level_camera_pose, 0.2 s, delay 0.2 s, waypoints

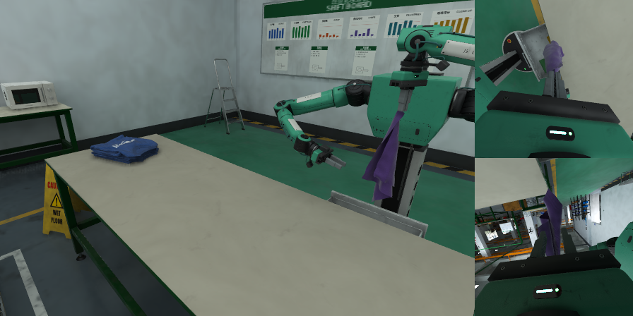R 460 474 1101, 70 24 -68, 70 -1 72, 31. L 571 185 934, 1 100 1, -95 1 -31, 2. Base. Camera 1459, 0 37 93, 100 0 0
R615618525570524432570499572031 L643546484501600501405501469002 B500500500

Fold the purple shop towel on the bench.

R619617522570525433569499572031 L642546483501600500400501494000
